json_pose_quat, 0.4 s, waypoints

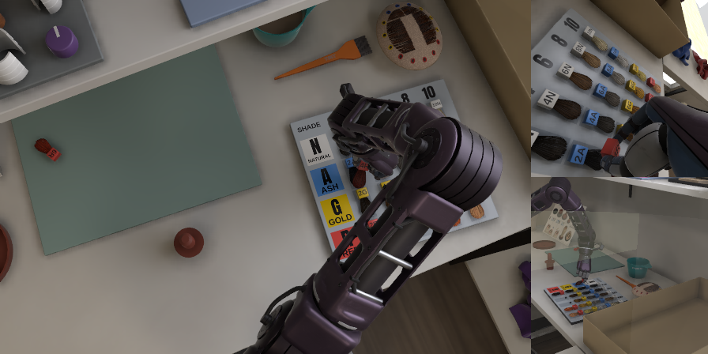R 138 -501 75, 12 26 -96, -84 -49 -24, 8, tips 14 24 104, 13 52 105, 5 37 53, -9 36 47, -18 35 43. Base. Camera 126 -166 1130, 14 -19 -97, -81 -59 0
{"arm": {"position": [0.138, -0.501, 0.075], "rotation": [0.143, -0.862, 0.486, 0.010], "gripper": 0.008, "thumb": [0.014, 0.024, 0.104], "index": [0.013, 0.052, 0.105], "middle": [0.005, 0.037, 0.053], "ring": [-0.009, 0.036, 0.047], "little": [-0.018, 0.035, 0.043]}, "base": [0.000, 0.000, 0.000]}

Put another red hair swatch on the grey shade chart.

{"arm": {"position": [0.075, -0.478, 0.075], "rotation": [0.112, -0.902, 0.366, 0.201], "gripper": 0.000, "thumb": [0.015, 0.037, 0.101], "index": [0.015, 0.040, 0.101], "ring": [-0.008, 0.035, 0.047]}}
